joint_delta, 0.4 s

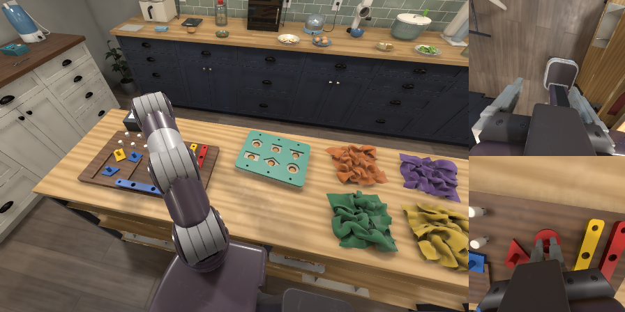R joints 52 51 13 72 -5 37 24, 377 -608 54, 4 -14 -99, -95 -32 0, 15. L joints 10 0 15 129 0 36 -10, 317 231 186, 0 0 -100, 0 -100 0, 94. Torso joints 722. Base. Head -78 51. Camera -43 -76 752, 13 -61 -78, -98 -21 0

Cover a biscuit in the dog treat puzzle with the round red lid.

R513436495538502530504493 L501499500501500500499500 B500500500
